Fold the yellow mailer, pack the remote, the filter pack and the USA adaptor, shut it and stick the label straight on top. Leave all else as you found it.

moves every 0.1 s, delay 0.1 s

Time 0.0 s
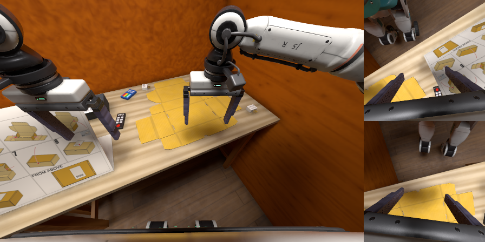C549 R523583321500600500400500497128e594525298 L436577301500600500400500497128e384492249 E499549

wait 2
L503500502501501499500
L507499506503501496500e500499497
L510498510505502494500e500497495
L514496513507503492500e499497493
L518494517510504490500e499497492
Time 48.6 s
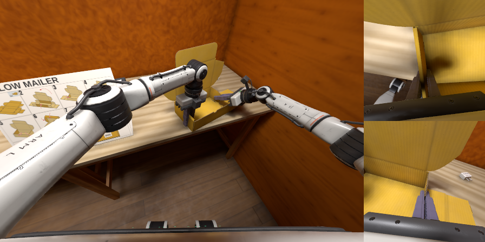C549 R552615399445554564574497567003e607564285 L508618348493600495581509558014e461547299 E499549

L499501499501499498500
L498501499501499498500
L498500499501499498500
L498500500502499498500
L499499500502499497497
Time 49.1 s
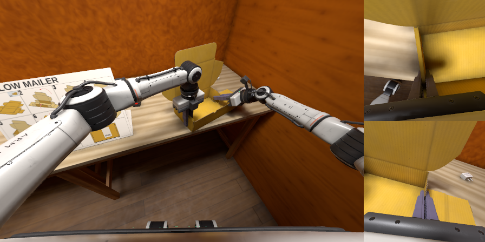C549 R551615399445554563574497567003e607564285 L508618348500600500582500558009e450548301 E499549

L499498500
L499497500
L499496500500499500500
L499496500499499501497
L500497501
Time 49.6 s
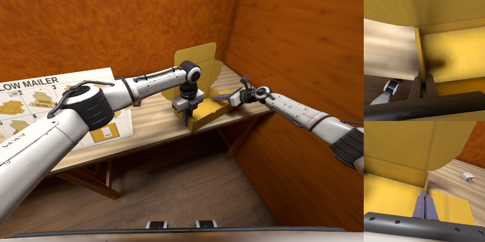C549 R550615398444554563573498568003e607564285 L508617347500600500581501558009e449548301 E499549

hold
hold
L500503501
L501507501
L500510501
L500511501
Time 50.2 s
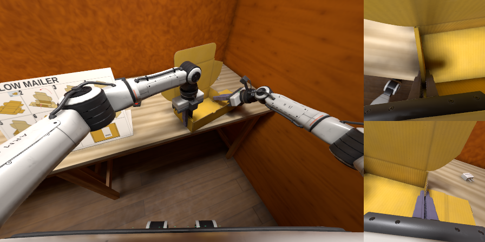C549 R550615399444554563574497568003e607564285 L508618348500600500582500558009e450549301 E499549

hold
L500511501
hold
hold
R502501500500500498537 L499505500
R502498500 L499501500500500500500
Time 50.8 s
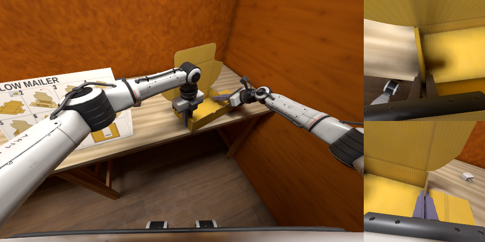C549 R550615399444554563574497568003e607565286 L508619348500600500582500558009e450549301 E499549

hold
R501497500 L499500500
R501489501498500498500
R501479501496500498500
R502472501495500498500 L500500499500500500495
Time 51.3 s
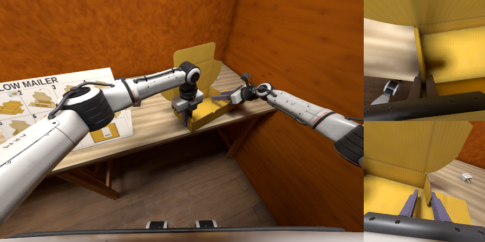C549 R551611399445556562574498568040e608562285 L507618348500600500582500558009e449549300 E499549

R502471501494499498500 L500500500
R503477499494493498500 L497499501499502501500
R504484495494488499500 L493497503499504501500
R505487490495488500500 L487495505500506500500
R505485487497490502500 L481493508500509500500
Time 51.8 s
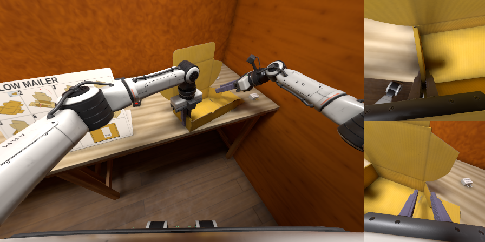C549 R552599397441564549565503576040e606553290 L505618348499600500584501554009e448548300 E499549

R505488483497493503500 L476494511500512499500e483493502
R506492480497495503540 L473496513501514499500
R506495476498496504540 L471498515501515500500
R504497472500497506540 L470499517501516500500
R503499468501498507540 L471499518500517500500
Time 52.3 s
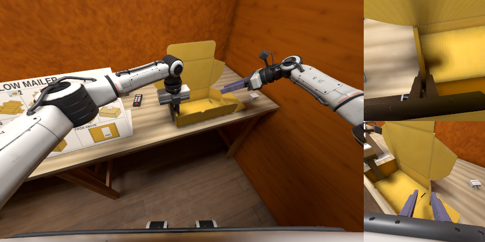C549 R556594386432562539556510582040e611552287 L491616355499600499595501531009e440546301 E499549

R501501466501498507540 L472500518501516500500
R499503466502497506540 L475501517501515500500
R497508466504496506540e520506472 L477504516501514500500
R496512469505494505540 L482505514501513500500
R497516474506491504526 L485507512501510500500
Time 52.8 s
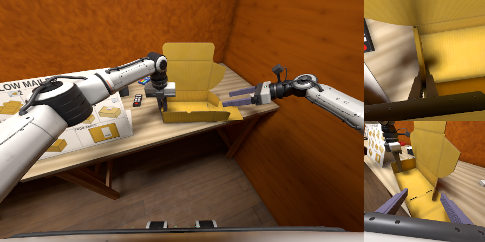C549 R556596368423552538551512585113e624556271 L477617364499600500600501502009e436546301 E499549

R499518480507488504500 L491505508500507499500
R503518485507486503500 L495503505500504499500
R504515490507486502500 L498504502
R504513494507488501500 L499505501
R502509498504493501500 L499505500500500501500
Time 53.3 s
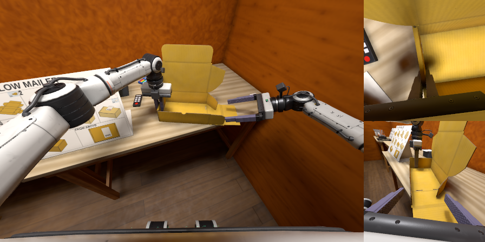C549 R556605360413543526529502596128e624563268 L473619367500600500600500493009e437547301 E499549

hold
hold
hold
R494511505500499499500
R488520510500498499500
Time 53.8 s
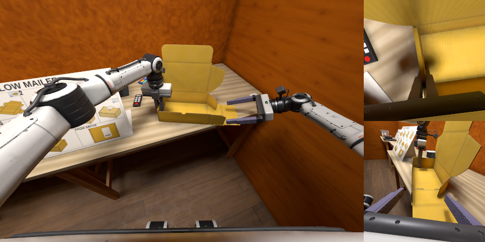C549 R557607360412542523525500597128e622565270 L473619367500600500600500493009e437547301 E499549

R487515518500495500500
R490505523500493500460
R487501521500491500460
R485501516500491499460
R487501511500494499500
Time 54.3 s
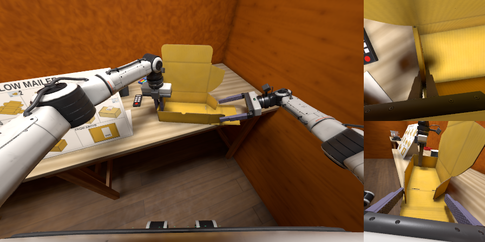C549 R550612368410541511512500599128e604566286 L473619367500600500600500493009e438547301 E499549

R489500506500496499500
R490501504500498500460
R488500503500500500471
R483501502
R480501503500500500482
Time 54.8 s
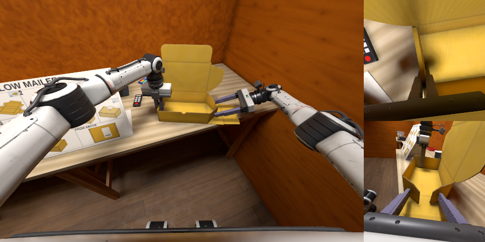C549 R543612370410542506507500600088e589562296 L473619367500600500600500494009e438547301 E499549

R474500504
R468500504500500500540
R467501503500501500540
R468501503500501500540
R477501502500500500530
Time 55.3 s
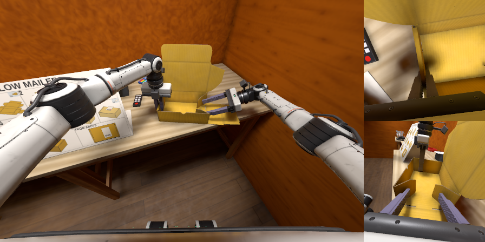C549 R528612372410542507507500600100e590565295 L473619367500600500600500493009e438547301 E499549

R484500501
R493500501
hold
hold
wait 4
R502500500499500500490
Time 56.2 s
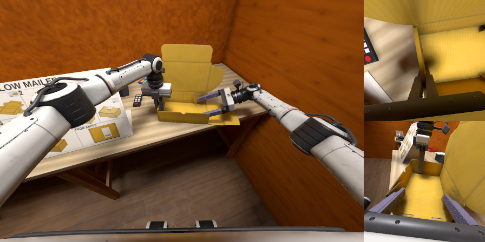C549 R522612372410542506507499600119e588566295 L473619367500600500600500493009e438547301 E499549

R512495500499500499490
R525489499500500498490
R538485498500500497500
R543484496500500496460
R541484496499500496460
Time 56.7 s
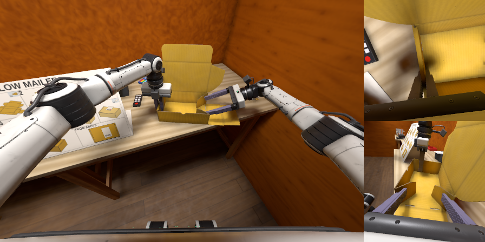C549 R534607371411546506507500600099e594564294 L473619367500600500600500493009e438547301 E499549

R535488495499500496460
R520494497500500497471
R506499499
hold
hold
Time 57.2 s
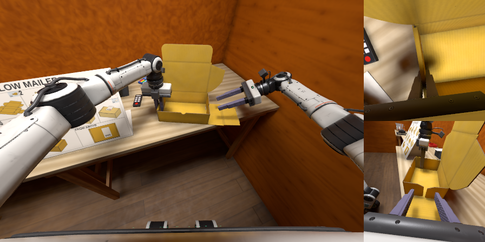C549 R546602370414550506507500600053e602559291 L473619367500600500600500493009e438547301 E499549

hold
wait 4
R500501501
hold
hold
hold
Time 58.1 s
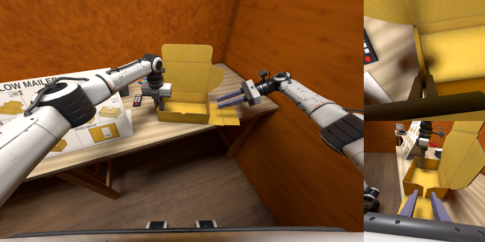C549 R546602370414550506507500600040e601559291 L473619367500600500600500493009e438547301 E499549

R521496496491506500467
R542493492482513499500
R550495491478516499500
R546499491478515499500
R541503491478515499500
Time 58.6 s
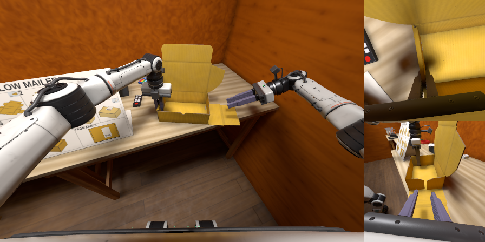C549 R560601367415553509523521595040e608557288 L473619367500600500600500493009e438547301 E499549

R538507491478516499500
R533514491478516499500
R528518492478515499500
R520519493478515499500
R514517494479515498500 L501504500
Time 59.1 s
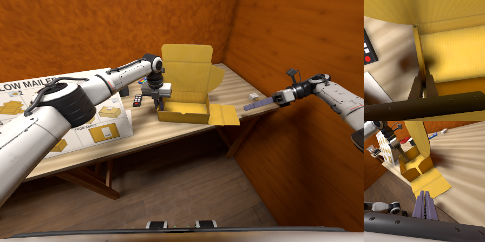C549 R580606363419558510548555568003e611555286 L473619367500600500600500493009e438547301 E499549

R509517496479515498500 L501500500500500498500
R505516497478516499500 L500496500500500496500
R500513498478516499500 L499489500500500495500
R499512498479515498500 L500483500500500493500
R496511500481514499500 L501483500500500492500
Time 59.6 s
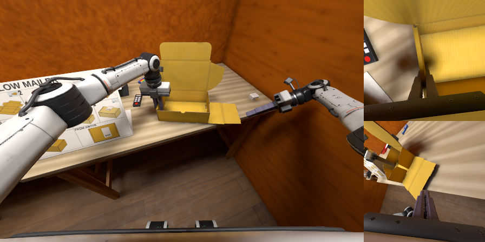C549 R585614360424564508564573524003e610556286 L473617367504600500600496493009e435546301 E499549

R493509501483512500500 L500485500499500493500
R481505502490507503500 L500488500499500495500
R469501503497502506500 L500491500500500496500
R464500503500500507500
R463499503501500507500
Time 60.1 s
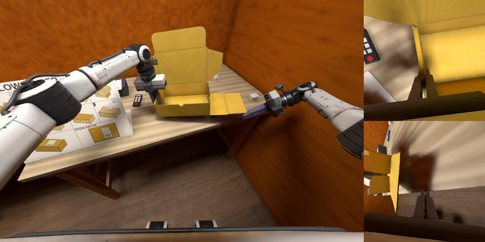C549 R576618361422563505563578495003e608558287 L473609367514599499599486492009e429545300 E499549

R464499503501500508500
R467499502501500508500e498508498
R470498503501500507500e498504499
R474498502501500504500e499504500 L500501500
R481494502500500501500 L501507500500500502500
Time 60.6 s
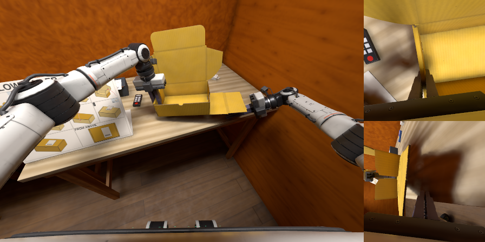C549 R558617362415552506552585496003e607562286 L473609367515599499599485492009e429544300 E499549

R488491501500500497500 L500514500500500505500
R492490501500500494500 L501518500501500508500
R494490500499500491500 L501518500502500509500e514501502
R496490500499501489500 L500516500501500509500e515499501
R497491500499501488500 L499513500501500509500e516502501
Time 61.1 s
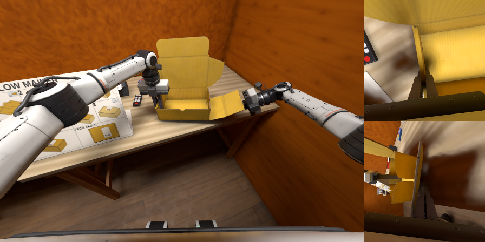C549 R551613362419558505558581496003e609559285 L473616367506600499600494493009e434546301 E499549

R500495500500500492500
L500505500501500503500
hold
hold
hold
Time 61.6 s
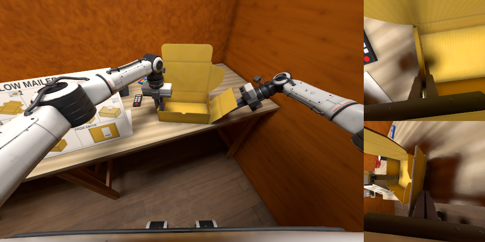C549 R550611363426567506567574496003e612555285 L473619367500600500600500493009e438546301 E499549

R494497501499500501533
R489493501
R487488501500499500500
R487484501
R486479502
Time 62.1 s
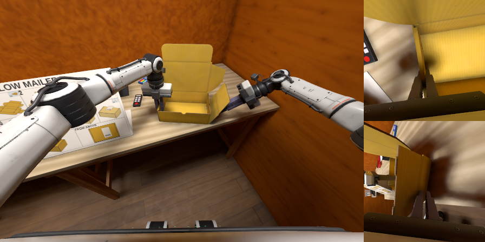C549 R546607363426567505567574496019e611554286 L473619367500600500600500493009e438546301 E499549

R485478502
R483484501
R483493501
R484501502
R485506502500500500500
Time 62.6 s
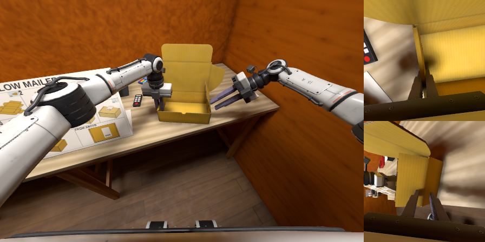C549 R538600363426567505567574495034e610550288 L473619367500600500600500493009e438546301 E499549

R488509501499500494500
R491510500499500487500
R493511500499500483500
R495513500498499481500
R496515500498499480500
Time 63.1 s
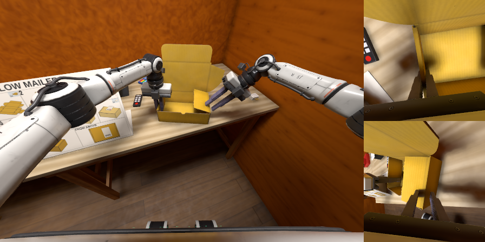C549 R535603364441580505580560495035e606547292 L473619367499600500600501493009e438546301 E499549

R497515500498500480500
R499515499498500480500
R501514500498500480500
R502514500498500480500
R502513500498500480505
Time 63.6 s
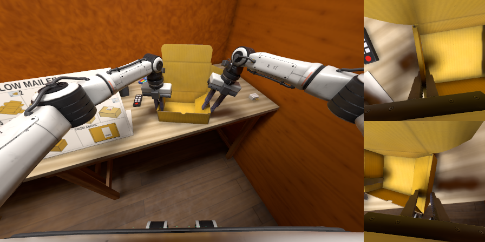C549 R533608364472596502596528494036e594539299 L473619367499600500600501493009e438546301 E499549

R501515500498500480500
R501519501498501479509
R504523500499500480500
R509523500499500481470 L501504500
R510516500499500488500
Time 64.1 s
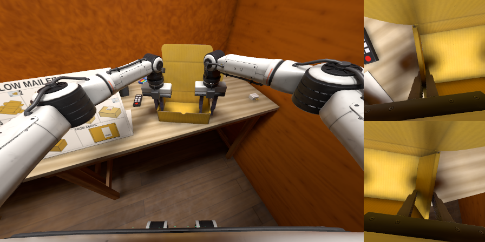C549 R533616364507600500600493494046e575537304 L473619367499600500600501493009e438546301 E499549

R507507500
hold
hold
R504503501500501501500
R501503500500500502500
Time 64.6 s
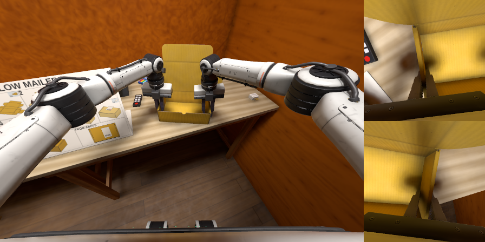C549 R535618364511599499599489494023e571538305 L473619367499600500600501493009e438546301 E499549

R499503500500500503500
R499503500500500503500
R499502500500500503500
R500501500500500503500
R501500500500500503500
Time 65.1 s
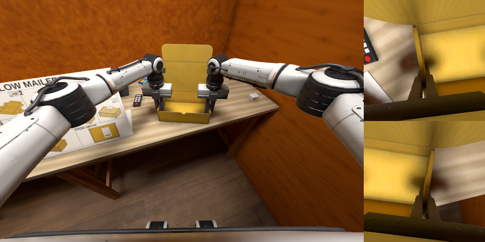C549 R535618364501600500600499493009e578538304 L473619367499600500600501493009e438546301 E499549

R501499500500500504500
R501499500500500503497
R502498500
R502497501500500500500
R502496501500500499500
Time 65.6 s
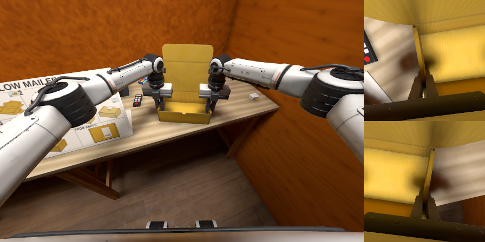C549 R536618363499600500600501493009e580539303 L474619367499600500600501492009e438546301 E499549

R502497501500500499497
hold
hold
R501498501
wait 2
R501502501
R501507501
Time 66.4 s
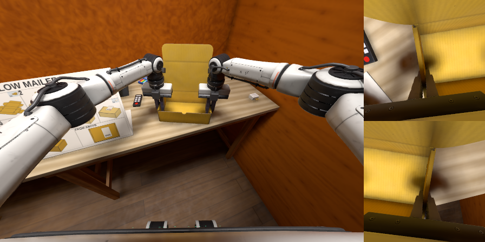C549 R536617363501600500600499493009e579538303 L474619367500600500600500493009e438546301 E499549

R501510501
R501512501
R501513501500500500504
R501512500500500500515 L498505501500500501515
R501511500
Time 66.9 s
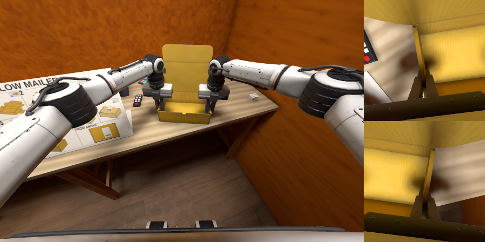C549 R536619364500600501600500494010e579539304 L474619367499600500600501493009e439547302 E499549

hold
hold
hold
hold
hold
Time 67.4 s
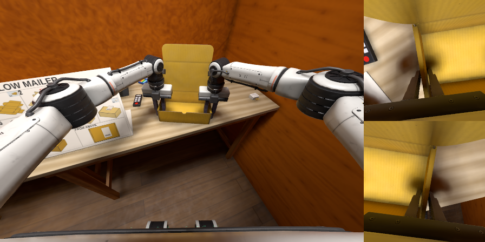C549 R536621363500600500600500494024e579540303 L473620367498600500600502493024e438547301 E499549

L500499500
hold
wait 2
R499478501 L500479501500500499500
R499456501 L500459503500499498500
R499449501e502471498 L499452502
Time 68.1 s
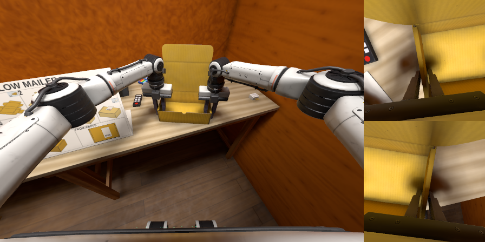C549 R536618363500600500600500494024e579538303 L473617367499600500600501493024e438545301 E499549

R500457500 L499459500
R502471500 L498472500499500500500
R504484500 L496485500
R508495500 L493496500
R510503499 L490502501
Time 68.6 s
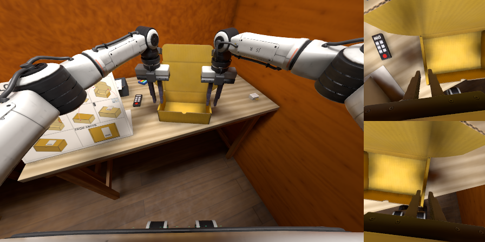C549 R537598364500600500600500494024e580528302 L472598368500600500600500494024e437536302 E499549

R507510499 L493509501
R503514500 L498513500
R500514500 L500515500
R500513500 L499514500
R501516500 L499515500
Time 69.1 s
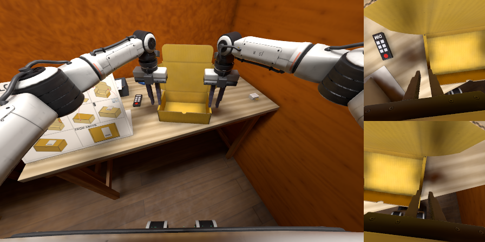C549 R539601364500600501600501494024e583530302 L469601368500600500600500494024e435539302 E499549

R501518500 L499517500
hold
R501516500 L499515500
R501505500 L499504500
R501494500 L499493500e501491501
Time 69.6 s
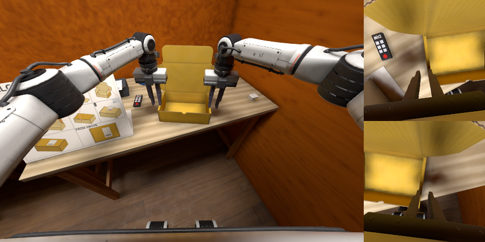C549 R539602365498600501600502494024e583530303 L470602369501600501600499494024e435539302 E499549

R501491500 L499490500
hold
hold
hold
hold
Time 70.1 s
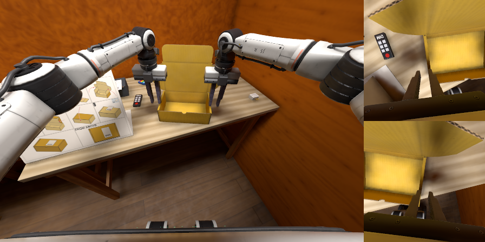C549 R540599364500600500600500494024e583528302 L469599368500600500600500494024e435536301 E499549

R500495500e499495500 L500495500e501495500
R500487500e499488500 L500487500e500487501
R499479500e499482500 L500479500e500482500
R499478500e499481500 L500479500e500481500
R500482500e500483500 L500482500e501483500
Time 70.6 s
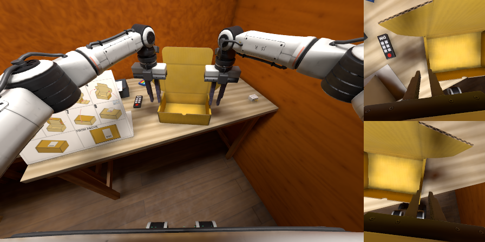C549 R540597364500600500600500494024e582527302 L469597368500600500600500494024e435535301 E499549

R501484500e501484500 L500484500e500483501
R501483500e500482500 L500483500e499482501
R500484500e500483500 L500483500e500483501
R499485500e499483501 L500485500e500484500
R500490500e500486501 L500491500e500487500
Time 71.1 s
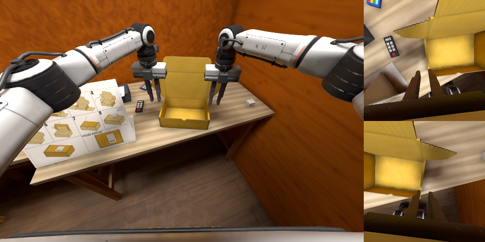C549 R540597364500600500600500494024e583527302 L469597368500600500600500494024e435535301 E499549

R500497500
hold
hold
hold
hold
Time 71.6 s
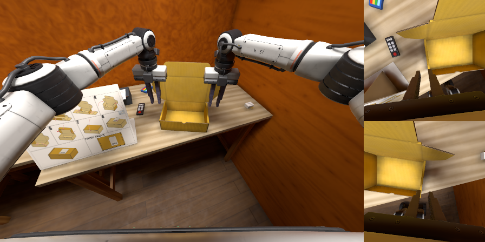C549 R540600364500600500600500494024e583529302 L469599368500600500600500494024e435537301 E499549

R500493490 L493488503
R500485480 L485477505
R500478471 L482472505
R499474466 L483475505
R499473463 L490485504
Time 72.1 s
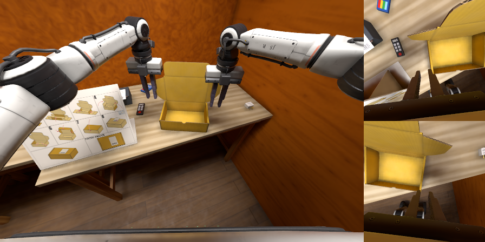C549 R540594356500600501600500494024e589525299 L464591369500600500600500494024e434533301 E499549

R499473462 L497495501
R500473463
R499473464
R499477469
R500483476
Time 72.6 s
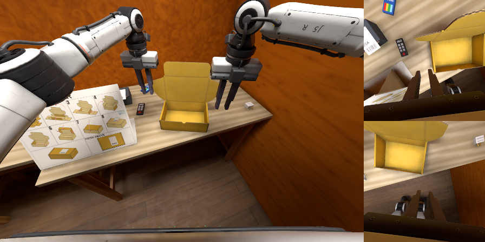C549 R539579336500600501600500494024e601517292 L462587370500600500600500494024e435530301 E499549

R500491486
hold
hold
hold
R500500500 B502500501
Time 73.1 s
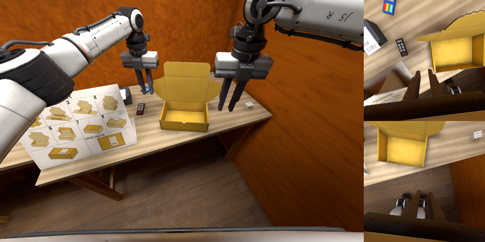C549 R539574329500600501600500494024e603515290 L462587370500600500600500494024e435531301 E499549

B509500508
R500500501 B523500520
L498502502 B538501534
B549502544
R498501502 B554503548
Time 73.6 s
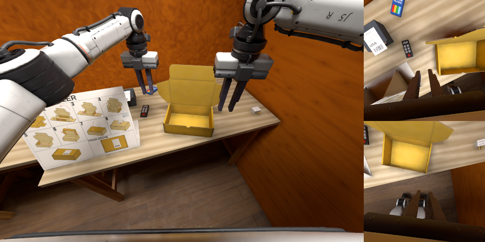C549 R539574330500600501600500494024e603515291 L461587370500600500600500494024e434531302 E499548

L499500500 B553502546
B546501540
B533501530
B517501516
R501499497 L502498497 B504501501
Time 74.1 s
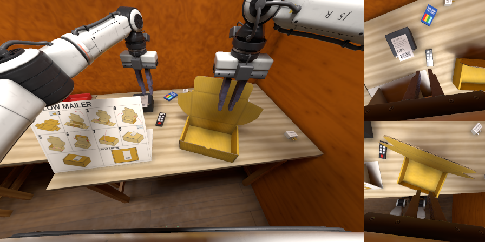C549 R539575329500600500600500494024e603514289 L461588370500600499600500494024e434530300 E499549

B501500487
B504499475
R501501502 L501501502 B510499465
R501501502 B513500455
R501500500 L501500501 B516500445
